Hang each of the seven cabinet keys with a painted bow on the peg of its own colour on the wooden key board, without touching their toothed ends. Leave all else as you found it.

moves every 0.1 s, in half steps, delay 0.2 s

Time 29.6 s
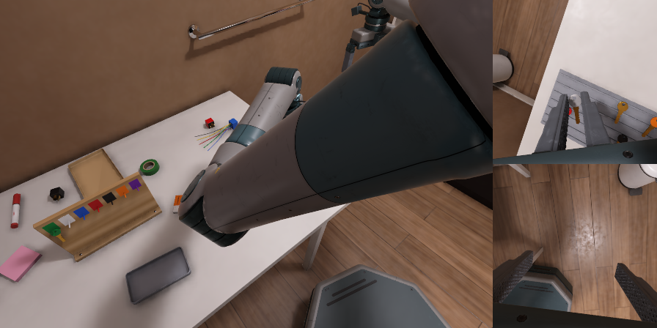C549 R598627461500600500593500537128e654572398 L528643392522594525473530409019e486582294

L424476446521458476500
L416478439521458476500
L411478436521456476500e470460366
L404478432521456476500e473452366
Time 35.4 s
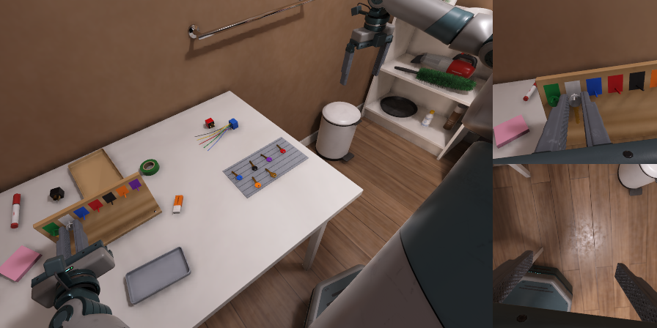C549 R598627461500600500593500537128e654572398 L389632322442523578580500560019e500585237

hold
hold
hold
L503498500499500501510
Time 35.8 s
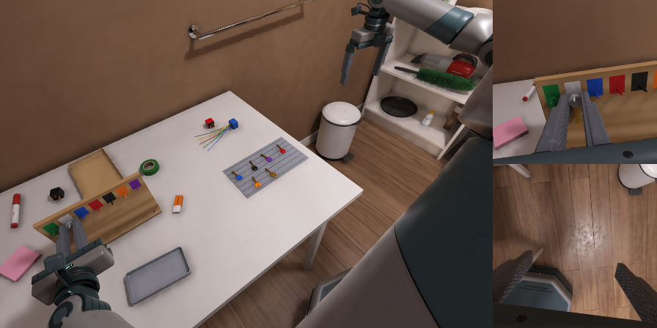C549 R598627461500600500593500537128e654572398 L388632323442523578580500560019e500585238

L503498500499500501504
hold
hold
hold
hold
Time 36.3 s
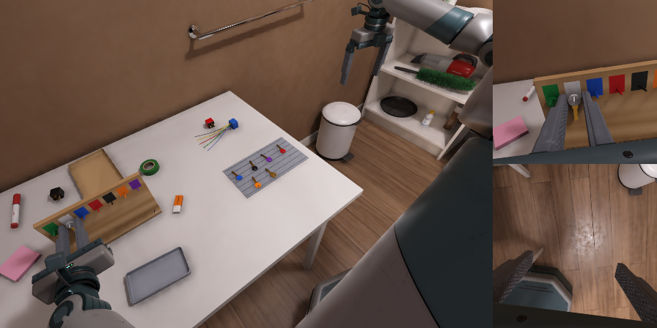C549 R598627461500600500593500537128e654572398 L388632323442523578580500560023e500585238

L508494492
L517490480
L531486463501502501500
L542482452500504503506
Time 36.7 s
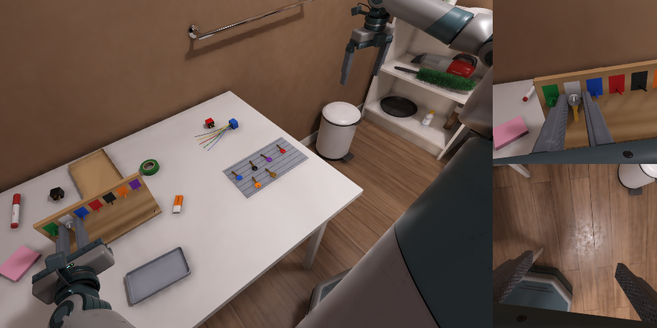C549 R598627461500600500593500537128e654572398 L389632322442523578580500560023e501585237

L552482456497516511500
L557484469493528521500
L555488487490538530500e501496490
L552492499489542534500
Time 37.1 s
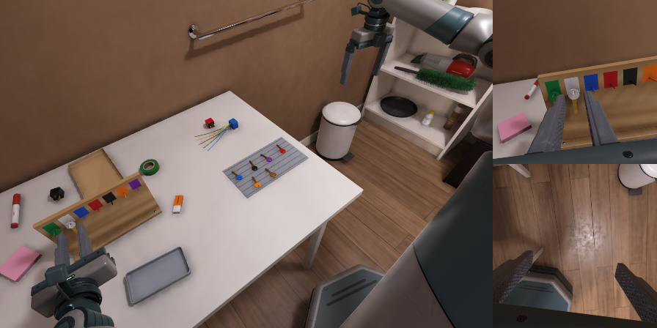C549 R598627461500600500593500537128e654572398 L395630316445522580583503556029e506584230

L551494508489544534500
L551494511489544534500
L552496515486546534500
L557496520486546534500
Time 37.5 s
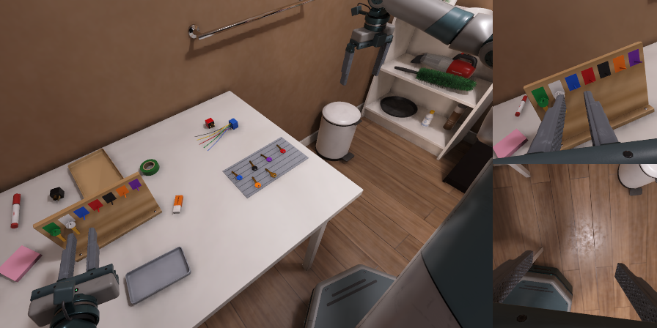C549 R598627461500600500593500537128e654572398 L403629316460519590591522536029e504583230

L561498524486544534500
L565500525486544534500
L569504530484544533500
L574504534483544534500
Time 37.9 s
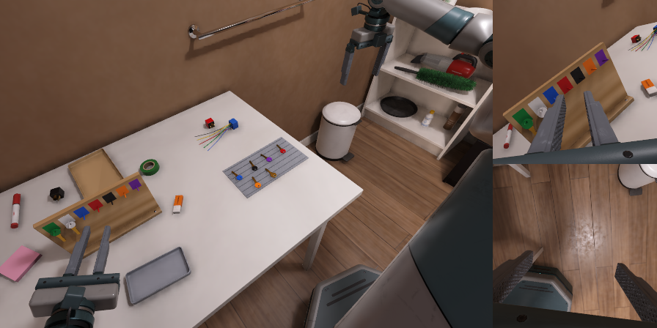C549 R598627461500600500593500537128e654572398 L411629319479520596591541511029e500581231

L576504537483544534500
L581506541483544534500e480484494
L585508542483544534500e480484494
L586508547483544534500e482484496
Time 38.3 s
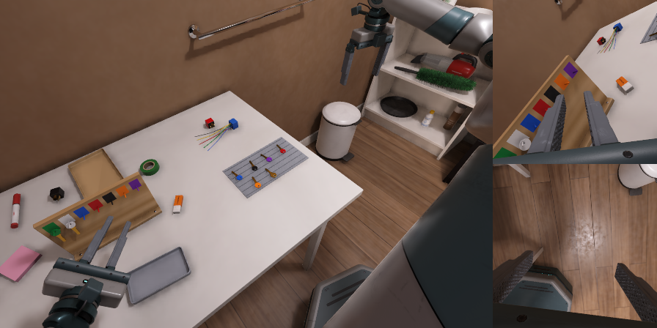C549 R598627461500600500593500537128e654572398 L423630324498526597581557486029e497579231

L589508549483544534500e482484496
L592508552483544534500
L596510554483542534500
L595510555480542534500
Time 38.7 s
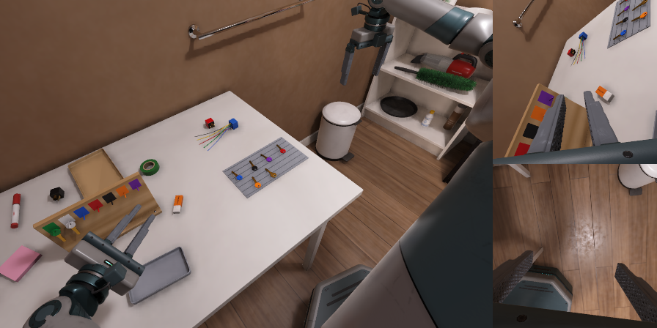C549 R598627461500600500593500537128e654572398 L436632332515536592563568463029e495577229

L596510556480542534500
L596508556480542534500
L598508558480542534500
L595510558480542534500
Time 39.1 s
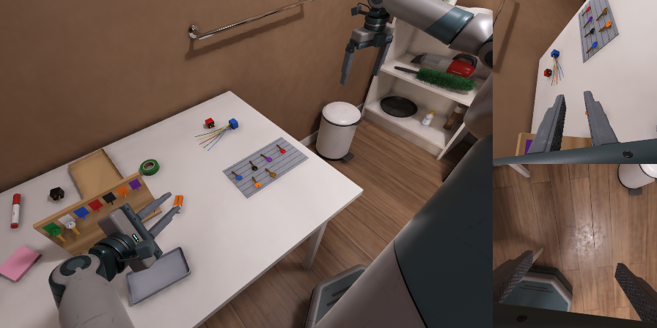C549 R598627461500600500593500537128e654572398 L453634342528551581535573442029e491574229

L593510556480542534500
L592510558480542534500
L589510555479542533500
L585510554479542533500
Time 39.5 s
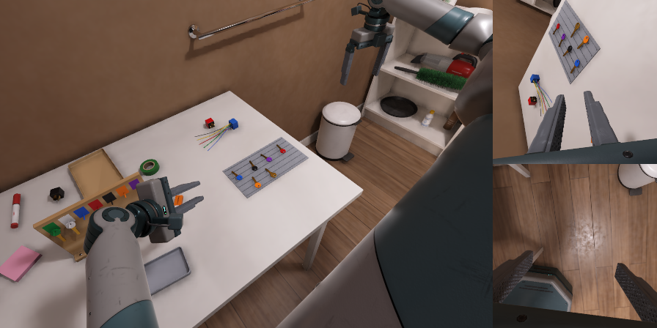C549 R598627461500600500593500537128e654572398 L468636351534565568507570429029e485571233

L581510549479542533500
L576510548479542533500
L571510545479542533500
L567510541477542534500
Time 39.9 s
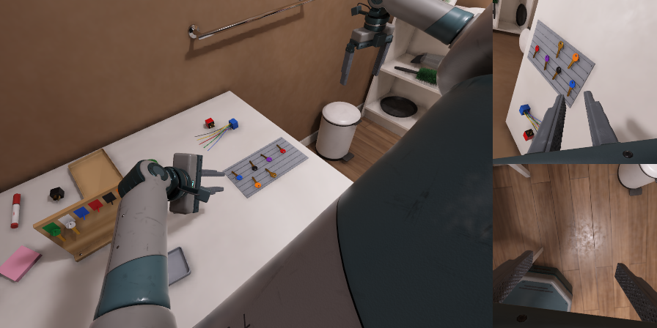C549 R598627461500600500593500537128e654572398 L479638358536577554481562424029e478570243

L561510538477540534500
L555510535477540534500
L548510531477540534500
L541510527476540533500
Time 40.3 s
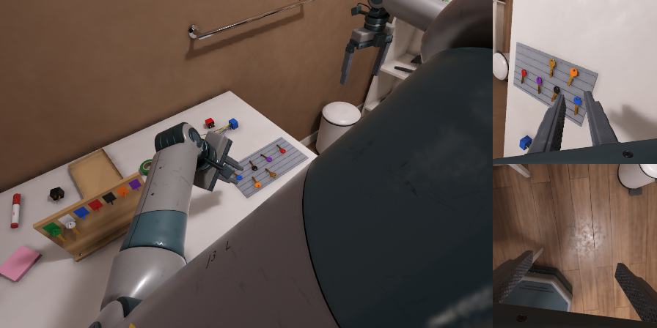C549 R598627461500600500593500537128e654572398 L491641366530589534451545425029e475572258

L537510525476542533500
L531512523476542533500
L528514520476542533500
L524516516476540533500
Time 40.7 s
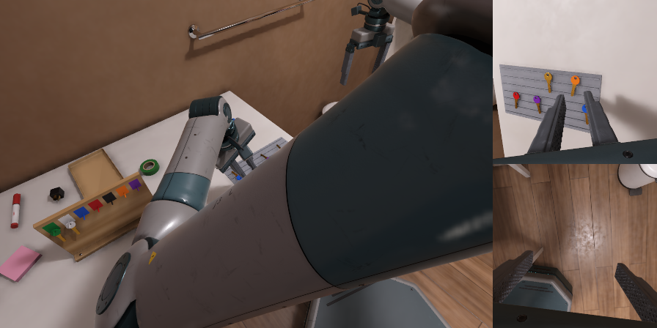C549 R598627461500600500593500537128e654572398 L496643369520596519431527433029e476574274

L521522513479536530500
L517528511482530524500
L513536507489522517500
L507538504
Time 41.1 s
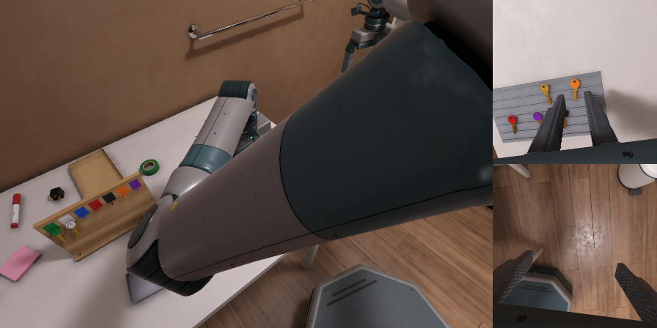C549 R598627461500600500593500537128e654572398 L500646372506600504415507448029e478576287

L503528500
hold
hold
hold
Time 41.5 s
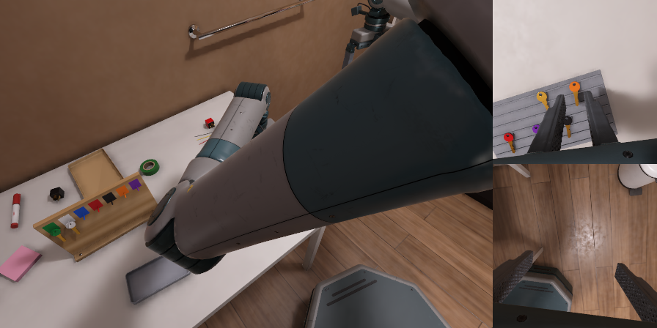C549 R598627461500600500593500537128e654572398 L501652373500600500411500454029e480578290

hold
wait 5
L503512494
L504524490500498500500
L507540487
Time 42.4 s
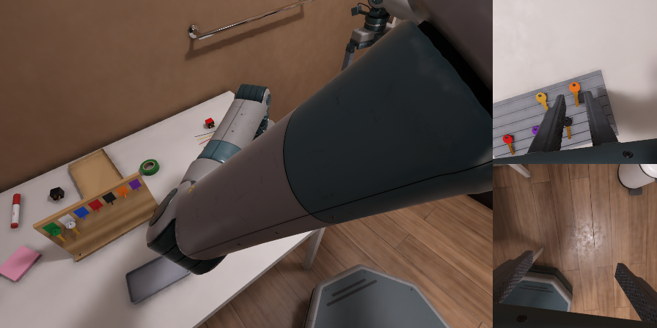C549 R598627461500600500593500537128e654572398 L501652373500600500411500454029e481578290

L507546487
L506544492
L503536494
L501526499500500500500
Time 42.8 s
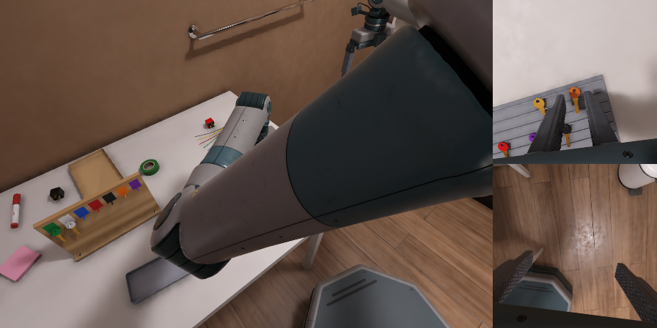C549 R598627461500600500593500537128e654572398 L502659371500600500411500453029e483580289

L501518499
L501510499
hold
hold
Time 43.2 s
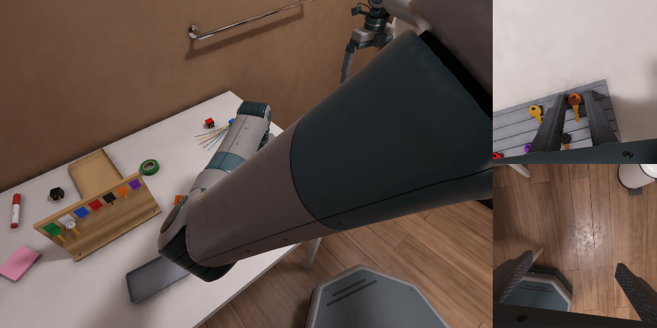C549 R598627461500600500593500537128e654572398 L502663371500600500412500453029e484581289

L501500499
L501500499500500500493
hold
L504500499500500500493
hold
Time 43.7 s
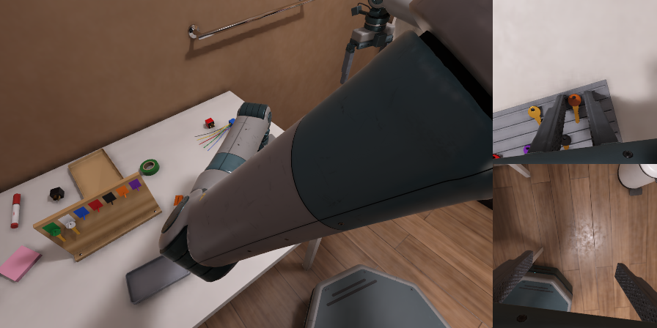C549 R598627461500600500593500537128e654572398 L502663371500600500412500453022e484581289

L501500499500500500493
hold
L501500499500500500493
hold
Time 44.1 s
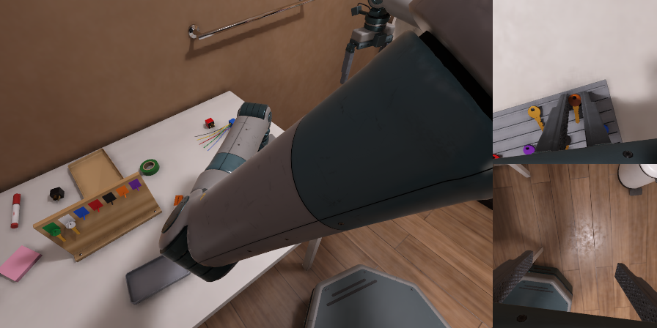C549 R598627461500600500593500537128e654572398 L502663371500600500412500453019e484581289

hold
L501486499
L501470499
L501442499501498499500
L500422497501492496500
L499422496504480490500
L494434494508468483500
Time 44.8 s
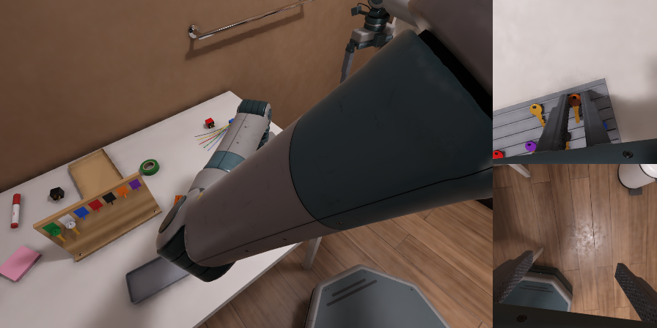C549 R598627461500600500593500537128e654572398 L502657371501600500412501452019e482579288

L493454493511458477500
L490466493511454475500
L487472493513452473500
L487474493514452475500
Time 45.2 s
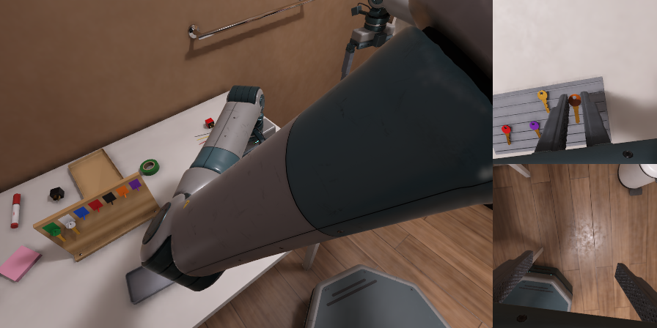C549 R598627461500600500593500537128e654572398 L501649370509599505422510439019e479578282

L483476492514450475500
L482478490516450476500
L477478489516450476500
L475480486516452476500
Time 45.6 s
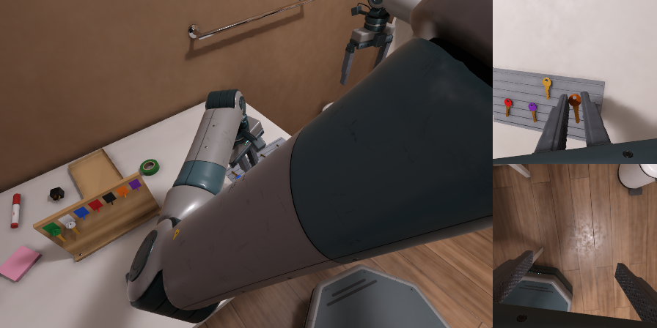C549 R598627461500600500593500537128e654572398 L498644369522596518447527420019e479578272

L469480483516452476500
L465480482516452476500
L462480479516450476500
L458480477516450476500
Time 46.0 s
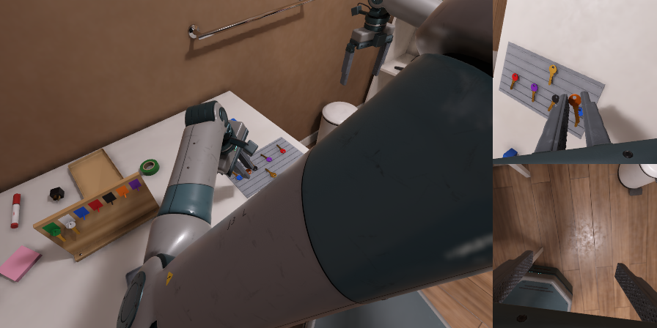C549 R598627461500600500593500537128e654572398 L494642368527591530470538412019e480577261

L455480475516450476500
L452480472517452477500
L449480469518452476500
L446480466518452476500
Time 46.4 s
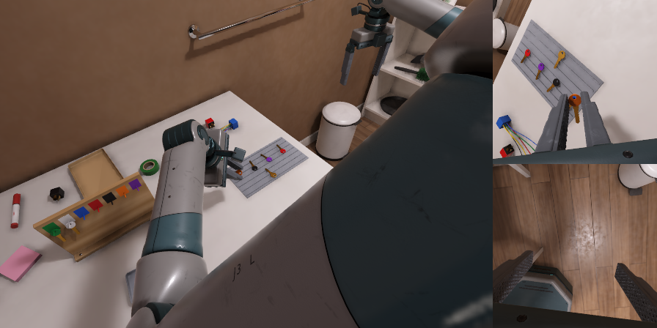C549 R598627461500600500593500537128e654572398 L486639364529583547504548412019e483577249

L442482465518450476500
L441482463518450476500
L438484460518452479500
L436482459518452479500
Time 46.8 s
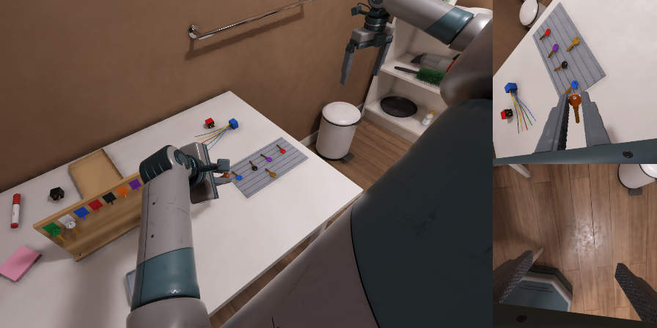C549 R598627461500600500593500537128e654572398 L478636359526576560530553420019e489577237

L435484458520452477500
L432484458520452477500
L432484458521452476500
L432484455521452476500
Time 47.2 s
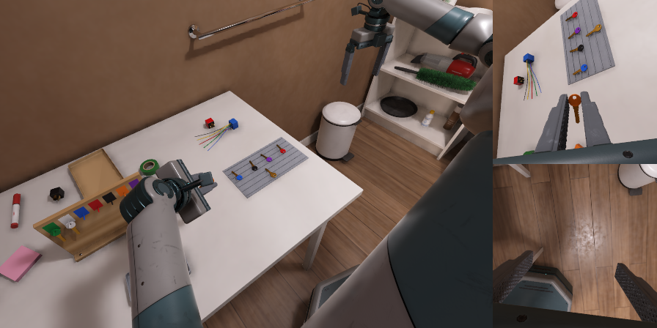C549 R598627461500600500593500537128e654572398 L466634352517565574559554440019e497578229

L433486456523452477500
L433486456523452477500
L433486456523452477500
L436488456523454477500
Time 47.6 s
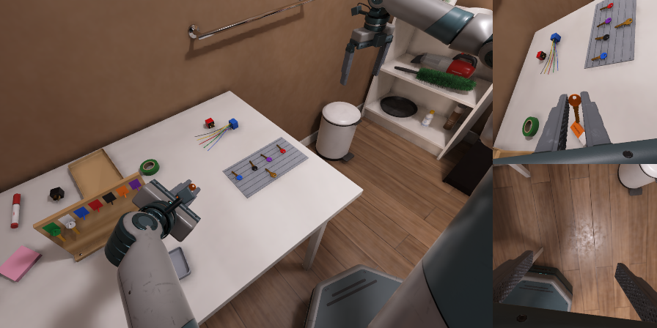C549 R598627461500600500593500537128e654572398 L456632347506555583576551461019e506581225

L439488459524454479500
L441488460524454479500
L442490465525454477500
L443490466525454477500
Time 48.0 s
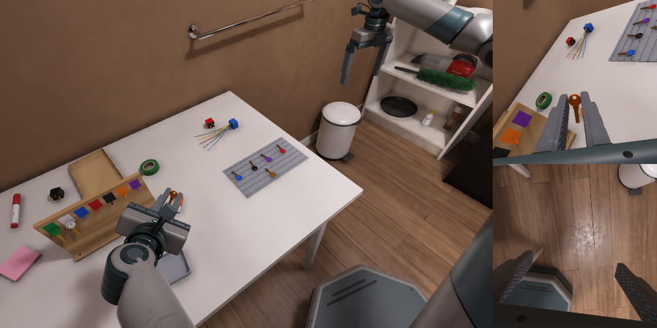C549 R598627461500600500593500537128e654572398 L446630340490545589589543488019e515585224

L448492470525454477500
L450492473525454477500
L453492476528454477500
L458494480528454477500
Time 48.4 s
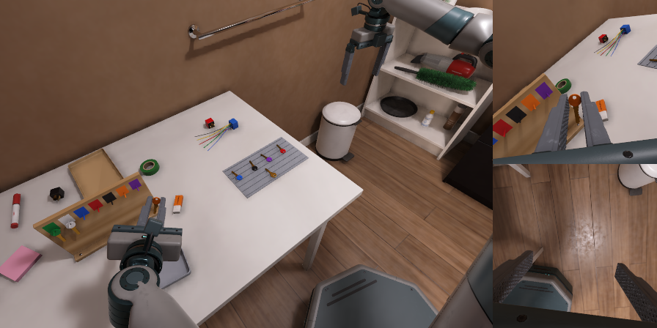C549 R598627461500600500593500537128e654572398 L436629336473535590594531516019e523590227

L459496482528454477500
L460498489527456479500
L460500494525458480500
L460502503523464483500
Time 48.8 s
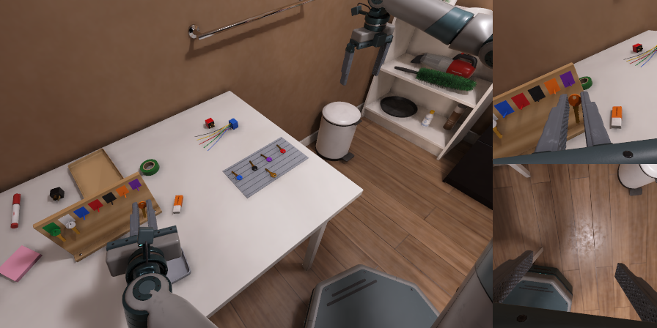C549 R598627461500600500593500537128e654572398 L429628333456527585590514542019e531594232

L463504514516476487500
L468506524
L477504520503494497500
hold
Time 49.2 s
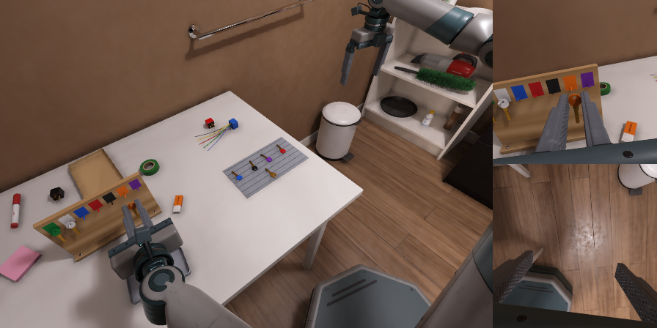C549 R598627461500600500593500537128e654572398 L422629335443522579581500559019e533597239

L497500503
hold
L503498500
hold
